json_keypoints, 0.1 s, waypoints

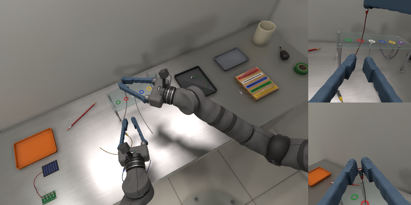R 657 213 202, 68 73 -3, 73 -68 0, 8. L 552 243 98, 96 -20 -17, -20 -98 0, 14. Camera 201 249 783, 49 -16 -86, -39 -92 -6
{"right": {"points": [574.7, 125.4, 205.9, 646.7, 222.3, 202.1, 666.9, 203.4, 202.0]}, "left": {"points": [436.1, 267.5, 118.7, 548.3, 226.6, 98.3, 555.3, 259.9, 98.2]}}

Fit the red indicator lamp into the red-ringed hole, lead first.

{"right": {"points": [569.7, 128.9, 147.4, 644.4, 223.3, 142.6, 659.0, 209.6, 142.6]}, "left": {"points": [436.1, 267.4, 118.7, 548.3, 226.5, 98.3, 555.3, 259.8, 98.2]}}
